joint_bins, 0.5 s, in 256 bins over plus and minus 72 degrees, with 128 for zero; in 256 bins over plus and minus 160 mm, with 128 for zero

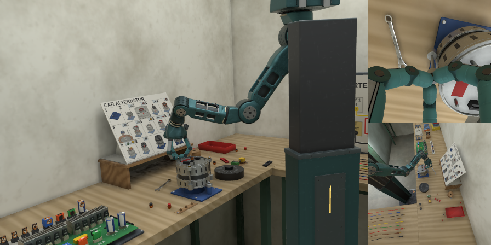R joints -84 29 77 -35 -86 -121, 197 477 130, 0 -1 -100, -94 -35 1, 5, tips 0 -5 135, 12 7 136, -11 7 136. Torso joints 821. Base. Camera -1273 674 552, 97 -16 -18, -17 -98 -6

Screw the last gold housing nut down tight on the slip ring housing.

131 122 142 146 141 90 17 128 112 140 150 140 149 107 140 148 128 128 128 128
